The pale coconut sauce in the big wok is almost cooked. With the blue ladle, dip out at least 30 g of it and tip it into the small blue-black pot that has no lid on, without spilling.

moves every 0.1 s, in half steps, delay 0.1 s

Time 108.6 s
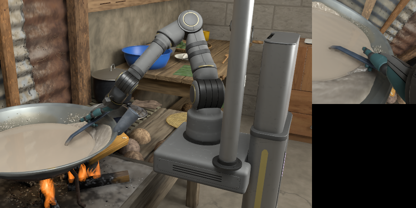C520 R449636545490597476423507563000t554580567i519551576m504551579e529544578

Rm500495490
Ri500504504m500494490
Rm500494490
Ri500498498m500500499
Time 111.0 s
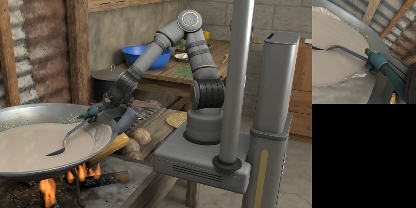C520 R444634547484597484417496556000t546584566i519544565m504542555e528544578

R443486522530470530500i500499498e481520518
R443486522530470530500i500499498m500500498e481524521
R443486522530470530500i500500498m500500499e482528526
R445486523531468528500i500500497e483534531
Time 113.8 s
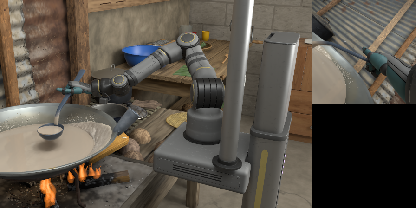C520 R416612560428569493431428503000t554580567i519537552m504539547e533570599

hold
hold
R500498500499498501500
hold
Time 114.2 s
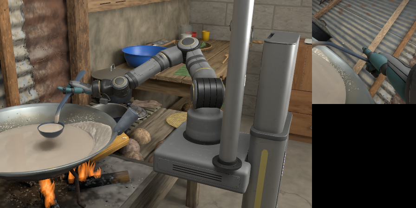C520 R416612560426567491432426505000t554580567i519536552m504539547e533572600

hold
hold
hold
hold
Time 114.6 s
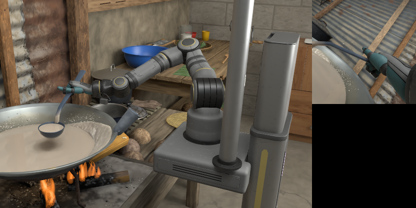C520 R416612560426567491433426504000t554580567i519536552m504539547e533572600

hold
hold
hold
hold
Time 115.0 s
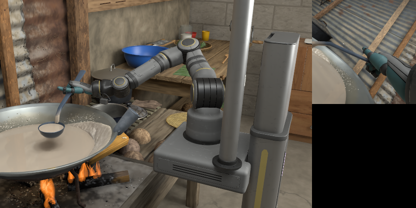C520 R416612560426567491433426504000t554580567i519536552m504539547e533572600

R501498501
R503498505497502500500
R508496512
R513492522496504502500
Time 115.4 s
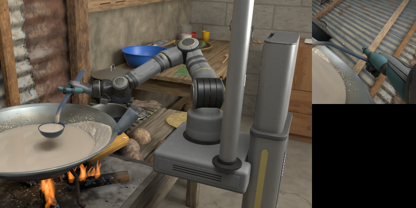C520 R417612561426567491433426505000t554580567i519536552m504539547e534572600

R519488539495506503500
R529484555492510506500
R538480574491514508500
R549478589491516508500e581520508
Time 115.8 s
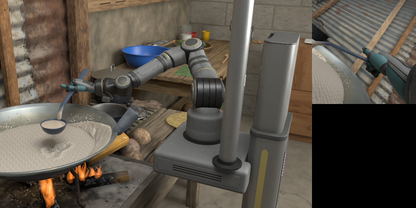C520 R420610568424565492435425510000t554580567i519536552m504539547e540573602

R555478603492520506500e591516504
R561480614493522505500e596514498
R566482621496524502500e599506489
R569484624496526502500
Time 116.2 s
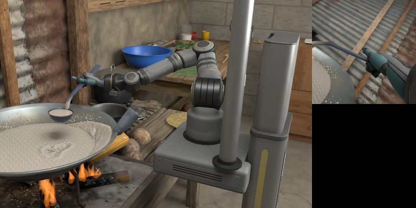C520 R427607581422562497438423518000t554580567i519536552m504539547e554575602

R572486626497528500500
R574488628499528501500
R575490626500528500500
R575492626500528500500
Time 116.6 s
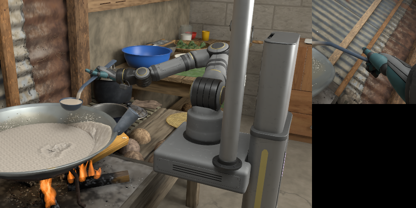C520 R438605601422562508442423527000t554580567i519536552m504539547e567576598

R573498625499528499500
R573502625499530499500
R570512622499530499500
R569520618499530499500e540526485
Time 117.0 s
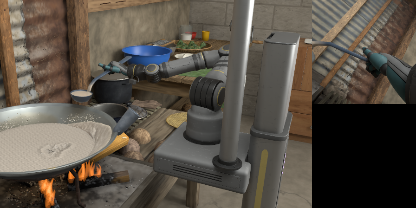C520 R451605622425562521447423536000t554580567i519536552m504539547e576577594

R566530613499528499500e533534490
R564540608497526497500e524538494
R562548607498526496500
R560554604498526496500
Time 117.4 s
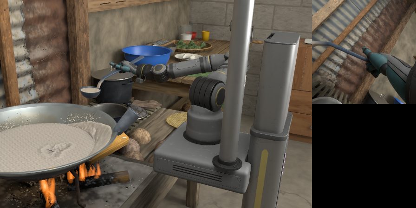C520 R459609637428563529451424542000t554580567i519536552m504539547e581582593

R559558602498526496500
R556558599498526496500
R556560596498526496500
R555558598498526496500
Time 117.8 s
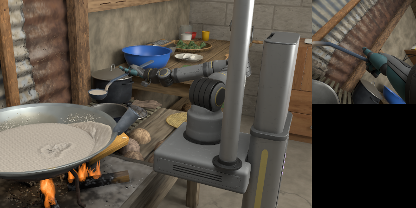C520 R470619655435565539456425550000t554580567i519536551m504539547e582587593

R555558595498526496500
R552556592498526496500
R547552582500524497500
R539546573500520497500
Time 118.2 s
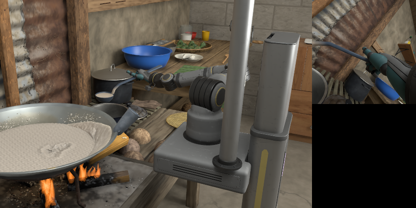C520 R477627667441566546460426555000t554580567i519536552m504539547e580592595

R531536558500516497500e491530508
R525526544500512497500
R516516527499510499500
R508510515
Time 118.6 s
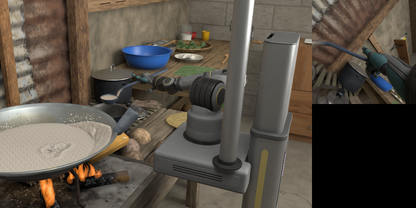C520 R482632676446567551464427557000t554580567i519536552m504539547e579596596

hold
R500500503
hold
hold
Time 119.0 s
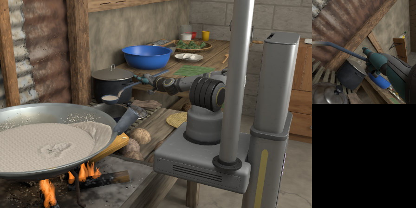C520 R483633678448567552465427559000t554580567i519536551m504539547e579596596

hold
hold
hold
hold
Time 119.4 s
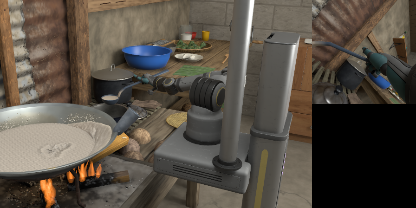C520 R483633678448567552465427559000t554580567i519536551m504539547e579596596

hold
hold
hold
R497496500500500500500
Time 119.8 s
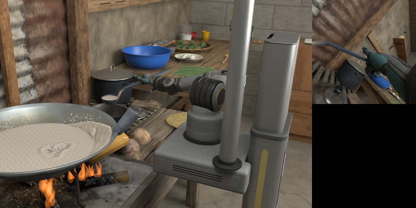C520 R483633678448567552465427558000t554580567i519536551m504539547e579596596

R496492499503500497500
R494482497508500491500
R493470493512500484500
R488458489521498476500
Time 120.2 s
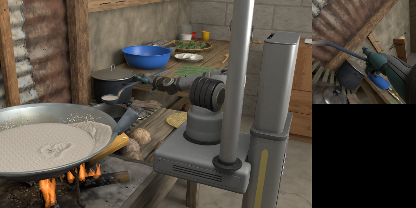C520 R482631678450567555462426556000t554580567i519536551m504539547e578593596

R482448487528498472500
R478446483534496471500
R473444479538496472500
R475444474540494474500
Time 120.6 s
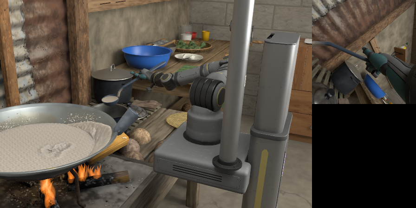C520 R480624676459564565450425543000t554580567i519536551m504539547e575582597

R473446470542494474500
R471448466544492475500e487464496
R468450463545492476500
R468452458546492479500
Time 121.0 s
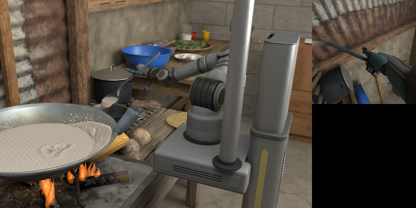C520 R476615672465554577439425524000t554580567i519536551m504539547e573576596

R466454454546492479500
R466458448546492479500
R466460445546492479500
R466464442546492479500
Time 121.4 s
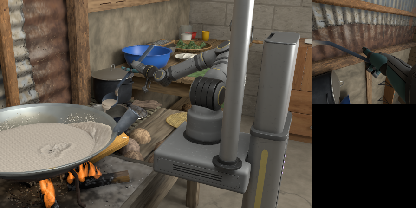C520 R472609666466540585431428506000t554580567i519536551m504539547e570571595

R467468441547492480500e481478497
R465474437547492480500e483482498
R467480435547492480500e480486501
R468486431546494482500e477486501
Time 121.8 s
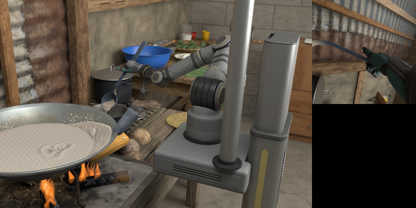C520 R466603656466520592423438485000t555580567i519536551m504539547e567568595

R468492428546494482500e475488504
R469498427547492483500e475492504
R471502428549492482500e472496507
R473508428549492482500e474500509
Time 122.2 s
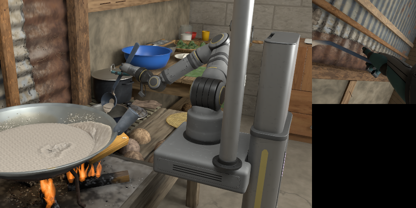C520 R462602645464500593418452468000t555580567i519536551m504539547e563566596

R473514428547492483500
R478516435543494485500
R481518443538494488500
R488514460526496491500
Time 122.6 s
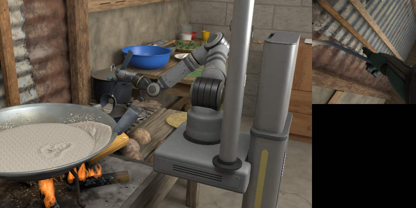C520 R458603636460484590416466457000t555580567i519536551m504539547e559567597

R493510475518496495500
hold
R497502495
hold
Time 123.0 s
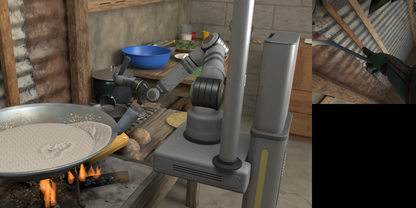C520 R457605632458476587416473452000t555580567i519536551m504539547e557567598

R499500499
hold
hold
hold
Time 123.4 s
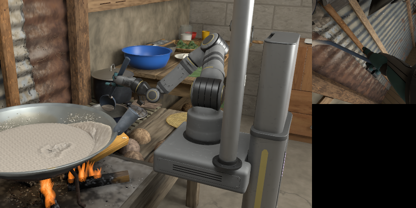C520 R457605631457476587416473452000t555580567i519536551m504539547e557567598

hold
hold
hold
hold
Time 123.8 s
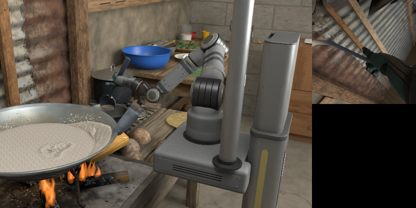C520 R457605631457476587416473452000t555580567i519536551m504539547e557567598

hold
hold
R500498503
R502494507497500500500
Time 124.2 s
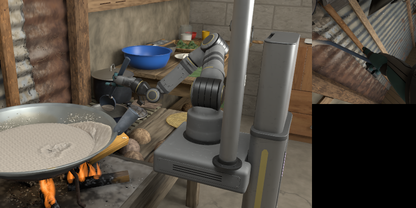C520 R457605631457476587416473452000t555580567i519536551m504539547e557567598

R505488515490500502500
R510478528482500505500
R515470546472500510500
R520462561464500513500e533484481
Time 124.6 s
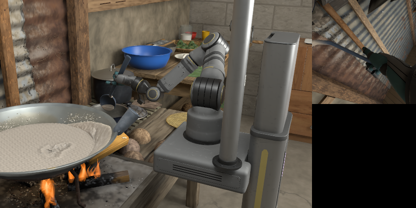C520 R458603634458480588417470453000t555580567i519536551m504539547e559565596

R525460574456502517500e537486480
R528458579451500518500e540488479
R531462582449502518500
R530466581449500518500
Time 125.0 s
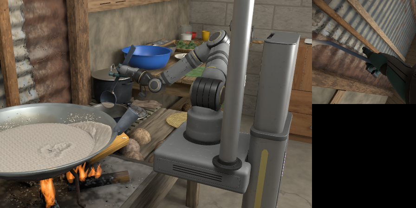C520 R462598645459497591420454462000t555580567i519536551m504539547e565563593

R528472576449502518500
R525478568449504518500
R524484557449508518500
R522488544450510517500
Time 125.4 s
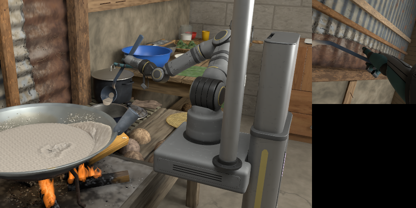C520 R466595656459517590425438478000t555580567i519536551m504539547e568562591

R520494534450512517500e511490488
R518496524450514517500e509488487
R514500515450512517500
R510500501451510515500
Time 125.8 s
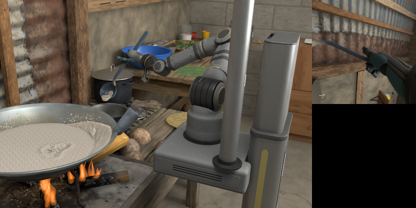C520 R470594661463539584431428503000t555580567i519536551m504539547e570560589

R500498482454504512500
R492494461458500511500
R481488437464494508500
R473484419466490507500
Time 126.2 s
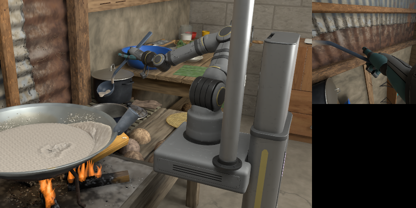C520 R469594657461554574435426520000t555580567i519536551m504539547e570555585

R467482406469486507500
R462482399469484507500e505468464
R459484396469482507500e504472466
R457486395471482506500e501474469
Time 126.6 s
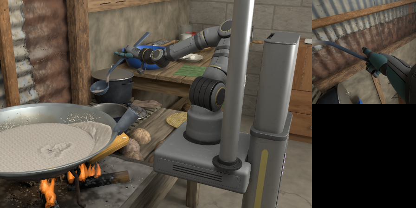C520 R465592644455563563436427526000t555580567i519536551m504539547e570550580

R454490389472482507500
R453496385473480506500
R450504382475480504500
R448512378476480503500
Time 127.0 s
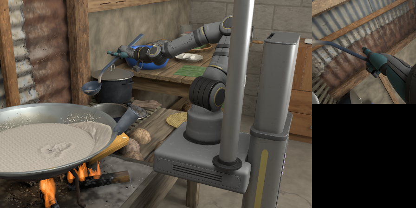C520 R457591625446570547436430531000t555580567i519536551m504539547e569546576

R444520374479480500500
R443526371480482498500
R443532369481482494500
R445536367483484492500
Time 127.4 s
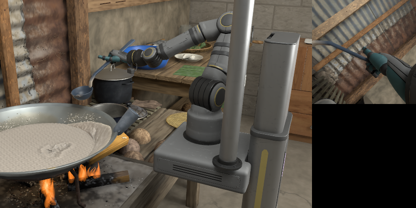C520 R449594608443574536433433532000t555580567i519536551m504539547e564542574

R443540366482484490500e430472483
R443544366484486488500e421472477
R444546364485486487500e415472472
R446548366485488487500e409474464
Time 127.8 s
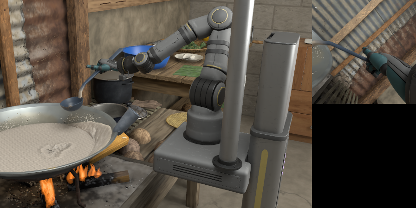C520 R440602585445580524427440532000t555580567i519536551m504539547e552538571

R449552374487488488500e409480467
R456558388488490489500e408492480
R465566410491492492500e414510503
R476572430e419524527
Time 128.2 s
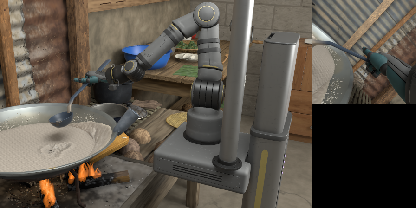C520 R434609569448584517422446531000t555580567i519536551m504539547e538536567

R485572454e430536542
R493568472e442538544
R496556486e455534538
R498544493e468528530
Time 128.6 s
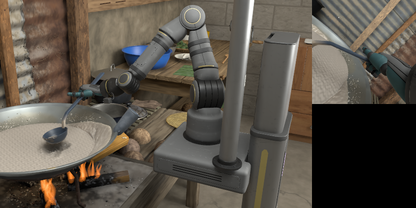C520 R431621561449585515421447531000t554580567i519536551m504539547e529541573

R500528497499500499500e480518520
Re489512512
R500506500
hold
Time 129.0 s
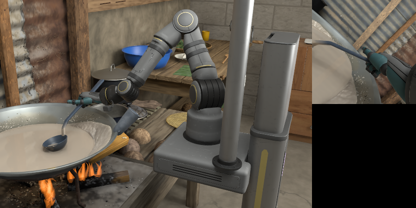C520 R431624561450585514421448531000t554580567i519536551m504539547e526544576

hold
hold
hold
hold
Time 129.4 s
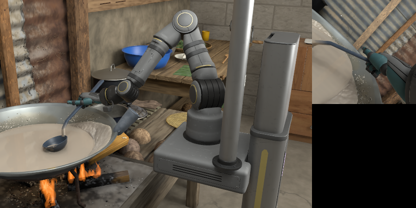C520 R431624561450585514421448531000t554580567i519536551m504539547e526544576

R501500501
hold
hold
hold
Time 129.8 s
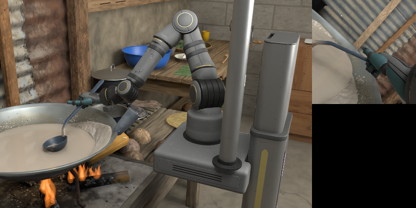C520 R431624561450585514421448531000t554580567i519536551m504539547e526544576

hold
hold
hold
R507506498490498491500i501502495m500502496
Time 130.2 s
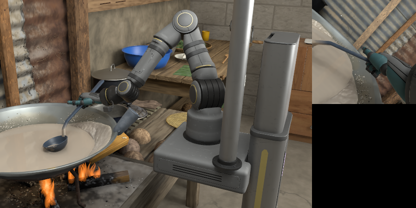C520 R431624561450585514421448531000t554580567i519536551m504539547e526544576

R511514497479496484500i500501502m500499503
R517520493471494479500i500507521m500502524
R518522492466494475500i500525534m500522543
R519522490465492474500i501532532m500529541
